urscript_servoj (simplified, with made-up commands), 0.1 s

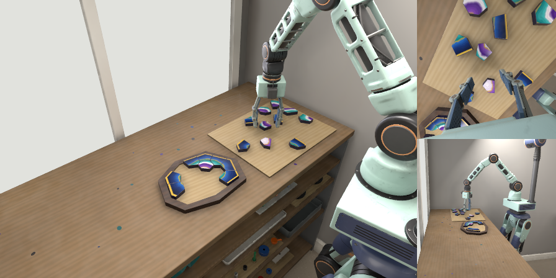R joints 12 39 -17 103 17 41 14, 472 -209 79, -1 1 -100, -80 -60 0, 73. Torso joints 432. Base. Camera 41 708 754, 49 -63 -61, -79 -61 -1
servoj([0.2142, 0.6822, -0.3002, 1.8046, 0.2975, 0.7175, 0.2521])
rq_move(120)
set_torso([0.432])
set_base([0.000, 0.000, 0.0000])

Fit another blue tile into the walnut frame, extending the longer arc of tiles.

servoj([0.3156, 0.7468, -0.3114, 1.6811, 0.3068, 0.7750, 0.2125])
set_base([0.000, 0.000, 0.0001])
